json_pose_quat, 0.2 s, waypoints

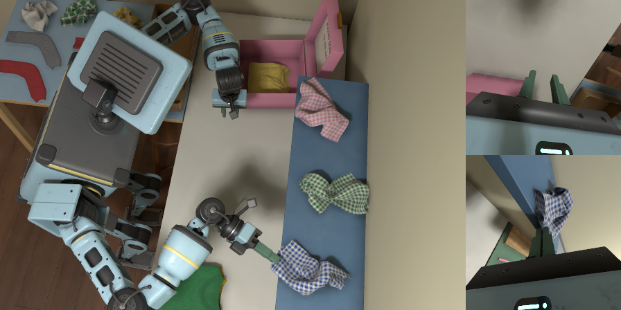R 632 -308 1125, 86 -40 -31, 28 -13 95, 2. L 441 221 945, 1 1 -100, -100 -8 -1, 31. Base. Camera 578 -639 2399, -7 43 -90, 99 13 -1
{"right": {"position": [0.632, -0.308, 1.125], "rotation": [0.495, 0.682, 0.435, 0.316], "gripper": 0.002}, "left": {"position": [0.441, 0.221, 0.945], "rotation": [0.007, -0.733, 0.680, -0.001], "gripper": 0.031}, "base": [0.000, 0.000, 0.000]}

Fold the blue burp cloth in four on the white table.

{"right": {"position": [0.626, -0.304, 1.128], "rotation": [0.495, 0.682, 0.435, 0.317], "gripper": 0.001}}
